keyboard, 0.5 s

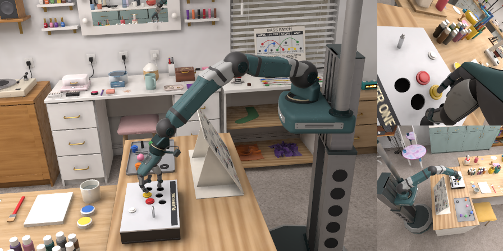R -175 812 1257, 14 99 7, -89 16 -42, 23, tips 15 20 124, 15 72 125, 6 44 73. Base. Camera 899, -2 41 91, 100 5 0

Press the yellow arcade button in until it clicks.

> f4 z2 index -1 3 1
